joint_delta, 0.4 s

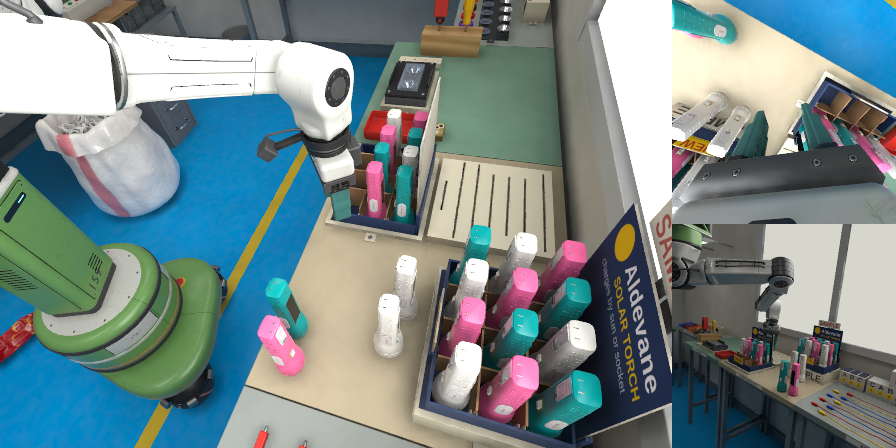R joints 71 99 -114 118 86 -64 32, 763 -194 169, 1 0 -100, -25 97 -1, 48. Torso joints 514. Base. Camera 786 -618 630, -5 63 -78, 99 -6 -11

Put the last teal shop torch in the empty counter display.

R606524476526499529092500 B500500500
